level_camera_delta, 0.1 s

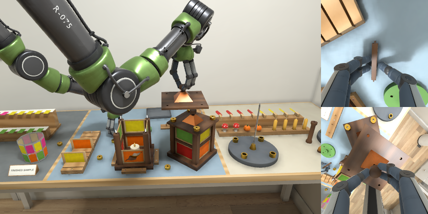R 69 265 752, 3 100 -5, 62 -6 -78, 16, tips 0 -17 145, 12 16 146, -12 17 145. L -256 606 1016, -5 99 -9, 49 10 87, 16, tips 0 17 144, 12 -17 147, -12 -16 146. Base. Camera 624, -2 42 91, 100 4 0

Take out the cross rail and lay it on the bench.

R500499500500500500485t500521491i500480491m500480491 L500497500500500500516t500511501i500495500m500494500 B500500500
